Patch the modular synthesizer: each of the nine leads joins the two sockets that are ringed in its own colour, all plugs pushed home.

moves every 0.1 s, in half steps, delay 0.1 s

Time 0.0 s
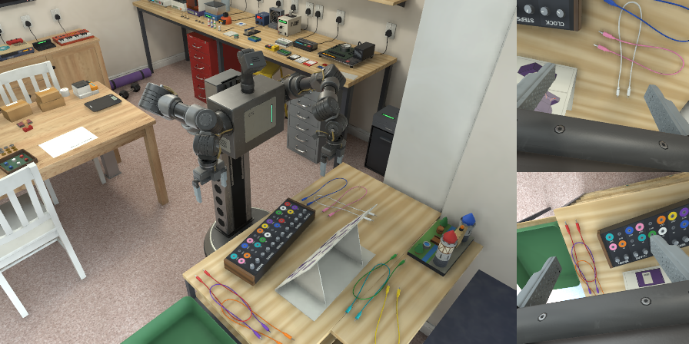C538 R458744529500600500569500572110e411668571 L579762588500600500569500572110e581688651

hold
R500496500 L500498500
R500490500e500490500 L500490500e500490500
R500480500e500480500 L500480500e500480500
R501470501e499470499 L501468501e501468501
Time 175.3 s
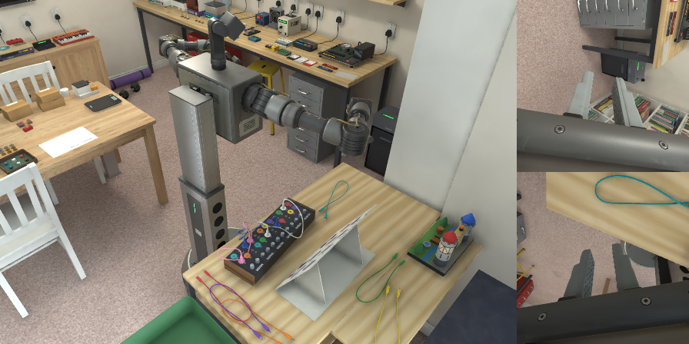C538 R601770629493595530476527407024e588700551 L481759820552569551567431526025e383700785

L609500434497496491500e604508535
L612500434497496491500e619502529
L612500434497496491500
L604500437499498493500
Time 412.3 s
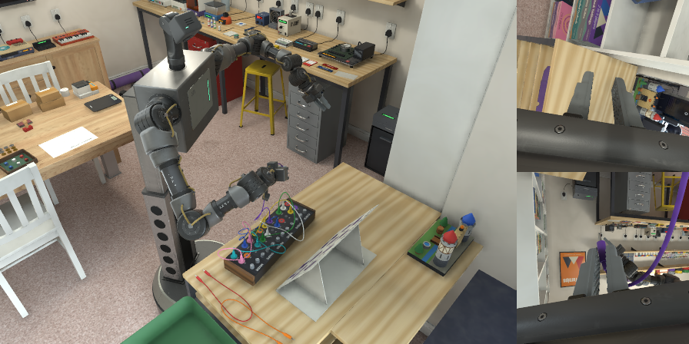C538 R527747572542543580409516539010e451745493 L588749693568571481554434449024e498685751

R522582596479542530500
R522584579479546527500
R524578558480552525500
R524562533490560521500
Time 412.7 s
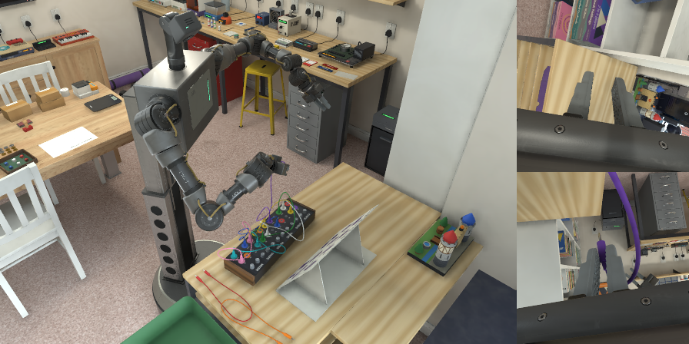C538 R532764590553563557423506564010e459752513 L588749694568571481554434449024e498685751

R521544513498564513500
R518532499503566509500
R516530493503566509500e489510520
R516530487501566510500e531478486
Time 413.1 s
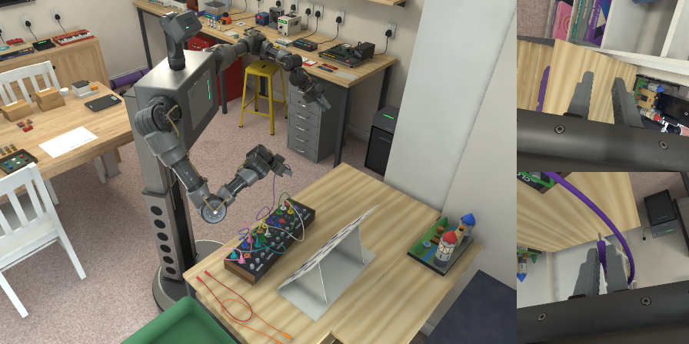C538 R536773594565570529459500591010e456758525 L588749693568571481554434449024e498685751

R517532483501566510500
R517530480503566509500
R513528482501564507500
R509524486501558507500
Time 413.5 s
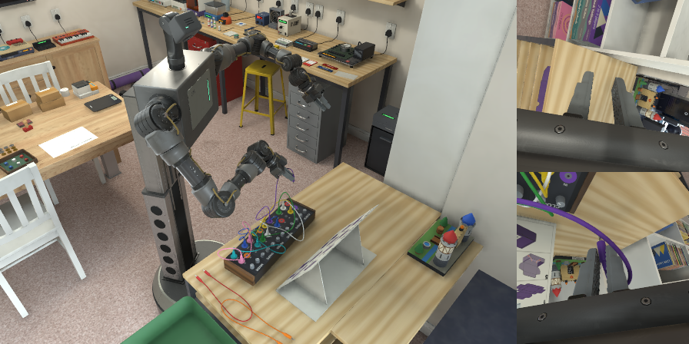C538 R540779591567574498506497600010e468750525 L588749693568571481554434449024e498685751

R503524489501550507500
R503532489501534504500
R507542487501518501500
R506552486
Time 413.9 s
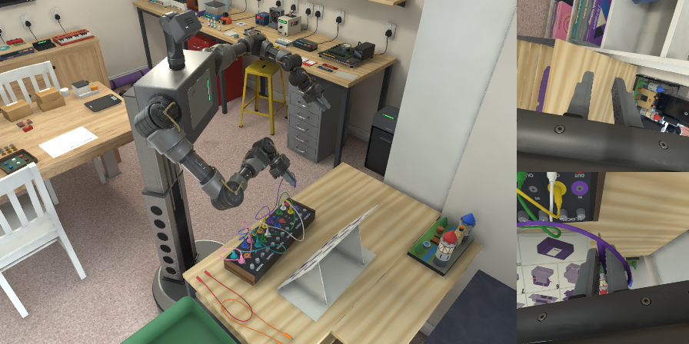C538 R541786588561576478537497593010e472748531 L588749694568571481554433449024e498685751

R502558484
R499560484500500500500
R497556486
R497544489
